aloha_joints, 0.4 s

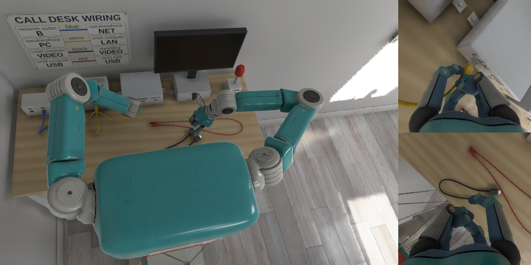R joints 64 67 -70 137 -102 57 4, 328 -137 190, 9 46 -88, -16 -87 -47, 0, tips 0 12 105, 18 0 123, 0 -15 79, -18 0 123. L joints 96 21 -127 89 52 -39 -60, 530 92 42, 50 -4 -86, 86 4 50, 0, tips 0 -13 105, 11 0 122, 0 15 79, -11 0 122. Torso joints 483. Base. Camera -165 91 1196, 40 -22 -89, -21 -97 15
[1.682, 0.366, -2.216, 1.551, 0.906, -0.678, -1.047, 0.00, 0.000, -0.013, 0.105, 0.011, 0.000, 0.122, 0.000, 0.015, 0.079, -0.011, 0.000, 0.122, 1.121, 1.171, -1.216, 2.387, -1.779, 0.988, 0.069, 0.00, 0.000, 0.012, 0.105, 0.018, 0.000, 0.123, 0.000, -0.015, 0.079, -0.018, 0.000, 0.123, 0.483, 0.000, 0.000, 0.000]

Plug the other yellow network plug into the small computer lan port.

[1.681, 0.363, -2.217, 1.536, 0.918, -0.669, -1.060, 0.00, 0.000, -0.016, 0.102, -0.008, 0.000, 0.110, 0.000, 0.017, 0.079, 0.008, 0.000, 0.110, 1.120, 1.171, -1.216, 2.386, -1.778, 0.988, 0.069, 0.00, 0.000, 0.016, 0.102, 0.018, 0.000, 0.123, 0.000, -0.017, 0.079, -0.018, 0.000, 0.123, 0.483, 0.000, 0.000, 0.000]
